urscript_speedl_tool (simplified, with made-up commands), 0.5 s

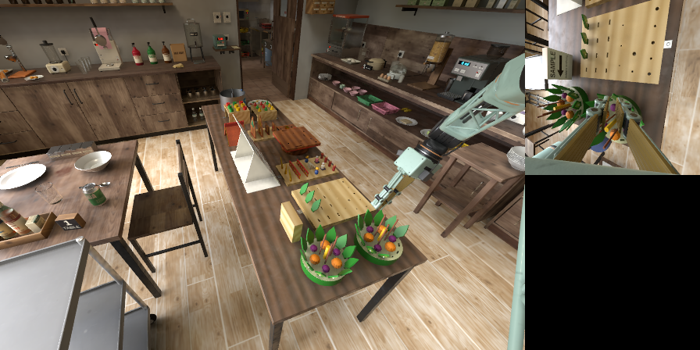R 482 655 601, -43 89 -13, 86 45 24, 17. Base. Camera 788, 0 64 77, 100 0 0

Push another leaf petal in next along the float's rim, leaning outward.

speedl(in_tool([0.181, -0.166, 0.098, 0.03, -0.04, -0.08]), a=5)
rq_move(230)
set_base([0.000, 0.000, 0.000])
